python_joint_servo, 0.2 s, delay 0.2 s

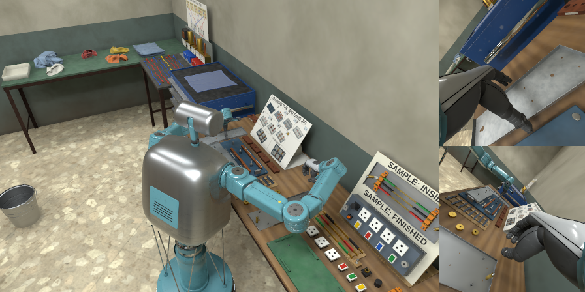R joints 100 106 -74 105 137 -72 -58, 392 -437 192, 15 21 -97, 55 79 26, 22, tips 15 29 124, 22 65 125, 4 65 125. L joints 84 26 -67 72 32 -103 94, 663 271 28, 0 0 -100, -49 -87 0, 96, tips 15 12 123, 21 -105 124, 4 -107 126. Torso joints 202. Base. Camera -764 -845 1198, 64 51 -57, 61 -79 -4
right.servo_j([1.744, 1.844, -1.289, 1.825, 2.396, -1.264, -1.009])
right.gripper.move(0.022)
right.move_thumb(0.015, 0.029, 0.124)
right.move_index(0.022, 0.065, 0.125)
right.move_middle(0.004, 0.065, 0.125)
left.servo_j([1.459, 0.452, -1.161, 1.251, 0.553, -1.799, 1.648])
left.gripper.move(0.096)
left.move_thumb(0.015, 0.012, 0.123)
left.move_index(0.021, -0.105, 0.124)
left.move_middle(0.004, -0.107, 0.126)
torso.move(0.202)
base.move(0.000, 0.000, 0.000)

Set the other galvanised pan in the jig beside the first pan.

right.move_index(0.022, 0.066, 0.125)
left.servo_j([1.430, 0.446, -1.178, 1.235, 0.518, -1.766, 1.665])
left.move_thumb(0.015, 0.011, 0.123)
left.move_middle(0.004, -0.106, 0.126)
